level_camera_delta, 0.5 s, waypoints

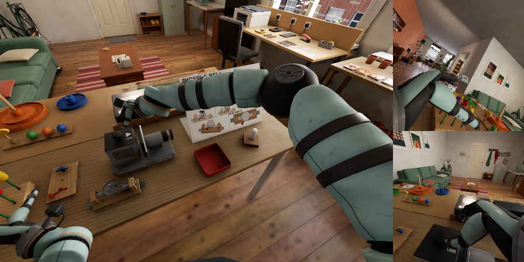R -242 365 392, -63 76 -18, -27 0 96, 42, tips 13 12 104, 18 67 105, 3 66 105. L -434 381 131, -60 9 80, 78 29 55, 81, tips 13 10 103, 18 -89 104, 3 -89 105. Base. Head -6 38. Camera 590, 1 72 69, 100 -2 0

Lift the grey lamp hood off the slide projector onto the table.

R469555483500501501499t500500500i500500500m500500500 L500500500500500500500 B500500500
